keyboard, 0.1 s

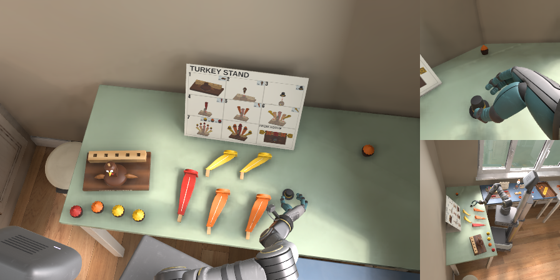R 251 1438 466, -9 58 81, 99 0 11, 40, tips 13 13 104, 18 66 106, 3 66 105. Base. Camera 1474, -2 90 43, 100 2 0

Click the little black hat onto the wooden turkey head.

> a1 f1 w1 x8 thumb 0 -9 1 index 0 4 1
